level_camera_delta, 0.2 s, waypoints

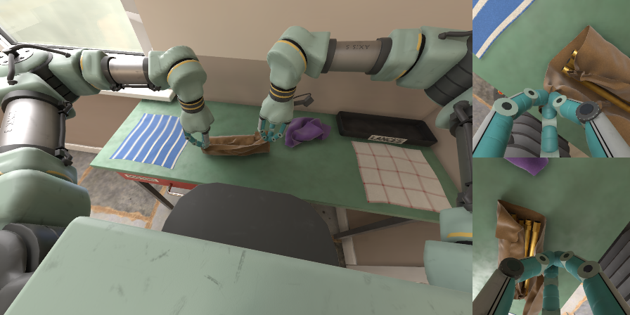R 110 386 343, 0 100 0, -25 0 -97, 0, tips 0 -2 146, 2 7 148, -9 5 151. L -111 414 336, 0 100 0, 41 0 91, 0, tips 0 3 148, 9 -6 147, -4 -5 149. Base. Head 10 56. Camera 1247, 0 83 56, 100 0 0

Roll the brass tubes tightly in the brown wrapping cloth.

R500498502500500500553t500529477i465474461m543475457 L501497502500500500552t500467475i464522466m539525459
